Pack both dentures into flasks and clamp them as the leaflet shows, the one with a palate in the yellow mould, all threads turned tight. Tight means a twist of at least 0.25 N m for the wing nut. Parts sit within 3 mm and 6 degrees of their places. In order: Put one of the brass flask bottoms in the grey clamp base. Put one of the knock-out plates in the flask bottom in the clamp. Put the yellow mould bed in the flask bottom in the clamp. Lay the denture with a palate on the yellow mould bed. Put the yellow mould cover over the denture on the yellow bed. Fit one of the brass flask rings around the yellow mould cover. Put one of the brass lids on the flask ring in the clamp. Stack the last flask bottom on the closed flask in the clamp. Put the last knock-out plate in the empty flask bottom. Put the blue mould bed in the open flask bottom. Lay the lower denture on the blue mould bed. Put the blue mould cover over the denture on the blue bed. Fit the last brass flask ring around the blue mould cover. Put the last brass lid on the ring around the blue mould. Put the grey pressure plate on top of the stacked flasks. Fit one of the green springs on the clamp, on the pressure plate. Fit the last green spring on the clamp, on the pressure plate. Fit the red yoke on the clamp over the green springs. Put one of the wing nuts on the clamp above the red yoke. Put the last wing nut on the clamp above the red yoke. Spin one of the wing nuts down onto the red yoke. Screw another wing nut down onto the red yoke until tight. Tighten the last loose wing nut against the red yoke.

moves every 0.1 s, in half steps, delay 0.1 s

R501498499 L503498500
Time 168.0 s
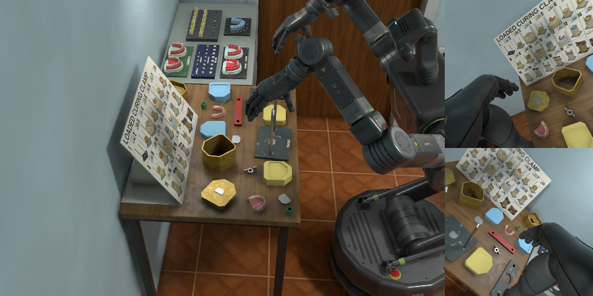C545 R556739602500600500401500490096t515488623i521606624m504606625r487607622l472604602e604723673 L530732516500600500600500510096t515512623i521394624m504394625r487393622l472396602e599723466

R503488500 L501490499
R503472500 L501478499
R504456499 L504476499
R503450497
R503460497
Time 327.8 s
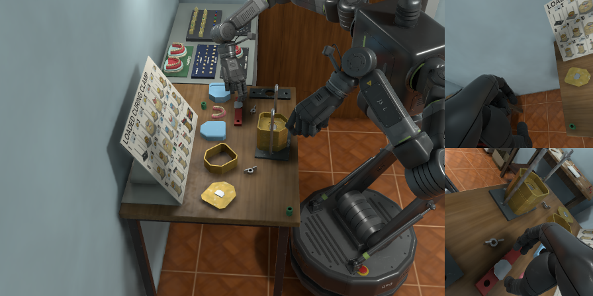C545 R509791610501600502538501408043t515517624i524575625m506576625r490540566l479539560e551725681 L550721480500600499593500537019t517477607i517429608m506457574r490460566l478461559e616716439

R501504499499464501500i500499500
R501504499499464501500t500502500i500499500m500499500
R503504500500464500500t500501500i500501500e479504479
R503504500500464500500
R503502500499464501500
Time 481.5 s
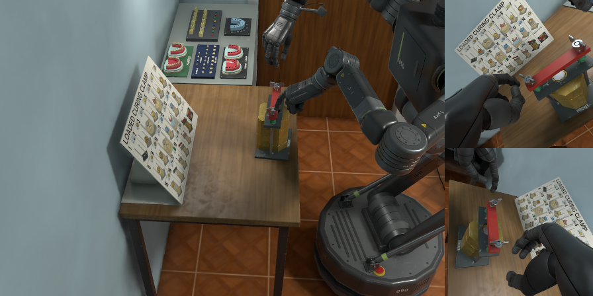C545 R543743593500600500423500436028t515525624i524568625m506569625r490540566l478539560e593696682 L552754536500600500599500484000t533422594i529391621m506459564r490462558l478462554e601714456

R508514545500572500500 L501514496500500500500
R507512538500562500500e504490501
R505508528500546500500
R504502516500526500500
hold
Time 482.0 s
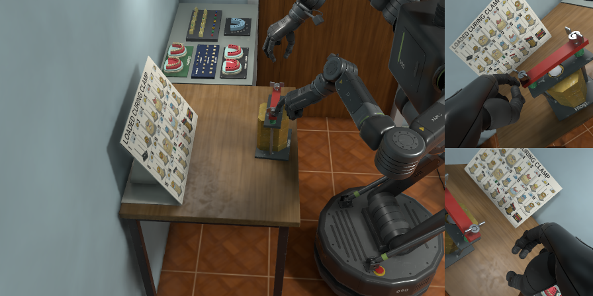C545 R544746603499600499402499482028t515525624i524568625m506569625r490540566l478539560e594695683 L552757535500600500599500484000t533422594i529391621m506459564r490462558l478462554e601715455

hold
hold
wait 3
R503498497 L501496499
hold
hold
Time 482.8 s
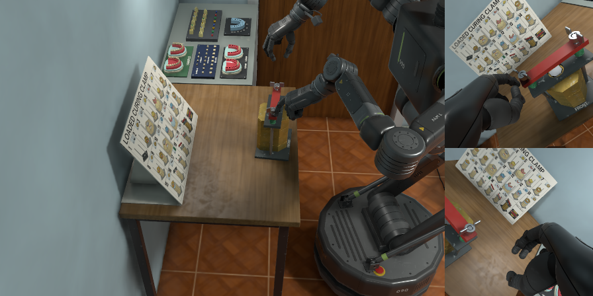C545 R544746603500600499401500484028t515525624i524568625m506569625r490540566l478539560e594695683 L552757535500600500599500484000t533422594i529391621m506459564r490462558l478462554e601715455

hold
L484498501
L466500505
L463500519
L474498534
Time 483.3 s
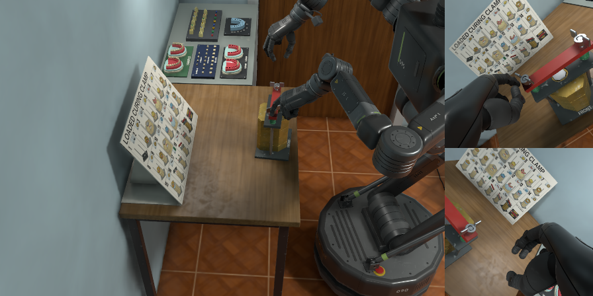C545 R544746603500600500401500484028t515525624i524568625m506569625r490540566l478539560e594695683 L547757537500600500599500484000t533422594i529391621m506459564r490462558l478462554e599715458

L494498542
L512498544i501500500
L532498536
L545498523i502500501e494492508
L549500502
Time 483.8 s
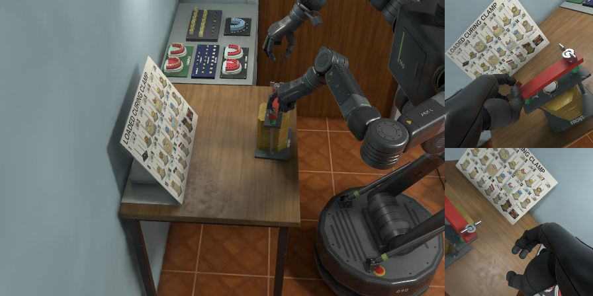C545 R544746603500600499401500484028t515525624i524568625m506569625r490540566l478539560e594695683 L549757545500600500599500485000t533422594i528388620m506459564r490462558l478462554e594715464

L547500479i502502501
L533500462
L513500453
L489500455i499504502
L471500461i498504502
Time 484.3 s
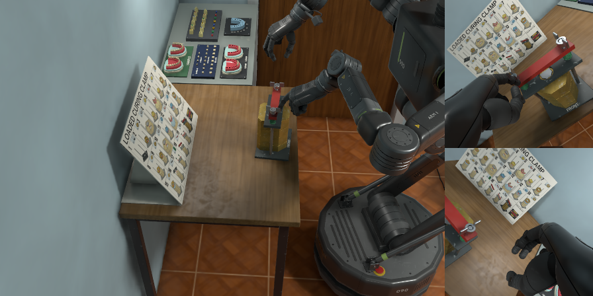C545 R544746603500600499401499484028t515525624i524568625m506569625r490540566l478539560e594695683 L555757538500600500599500483000t533422594i532389621m506459564r490462558l478462554e600715457

L458498480
L453498498
L462498521i497499500
L474500536i497498500e471494534
L495498544501500501500i498497499
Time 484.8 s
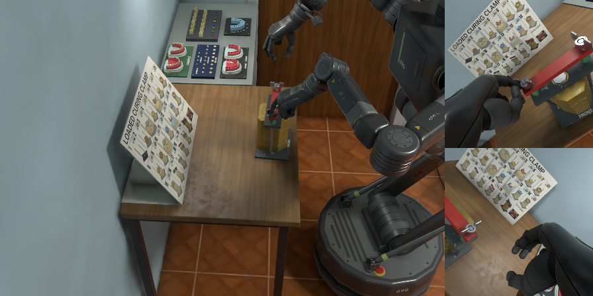C545 R544746603500600500401500484028t515525624i524568625m506569625r490540566l478539560e594695683 L546758538500600500599500484000t533422594i527396624m506459564r490462558l478462554e597716460

L514498545i500496499
L533498537i502496498
L548498523i505497499
L552498502i505499499
L547500479i503502500
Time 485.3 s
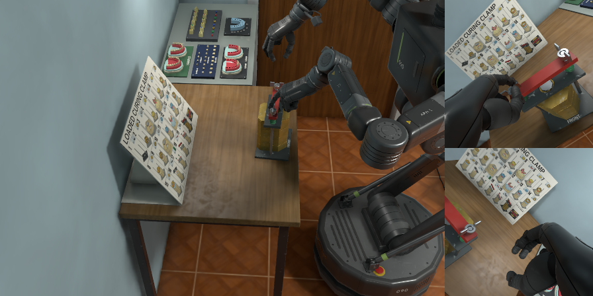C545 R544746603500600499401500484028t515525624i524568625m506569625r490540566l478539560e594695683 L552758545499600500599501484000t533422594i528385620m506459564r490462558l478462554e595715463

L529500461i502505501
L509500452i501504501
L486498455
L471498464i498502501
L458498482i498502501e501492499
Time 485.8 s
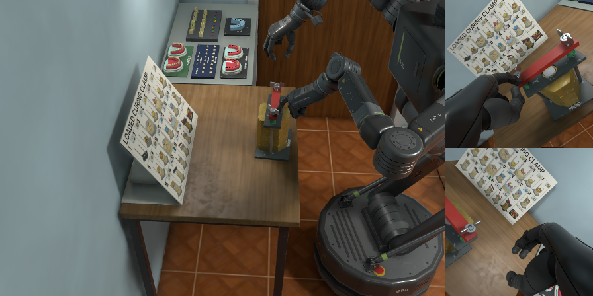C545 R544746603500600499401499484028t515525624i524568625m506569625r490540566l478539560e594695683 L553758536500600500598500483000t533422594i533390621m506459564r490462558l478462554e601716456

L453500501i495502501e486494517
L462498524i497500500
L475500538i497496499
L497498545i499494499
L516498545i501494499
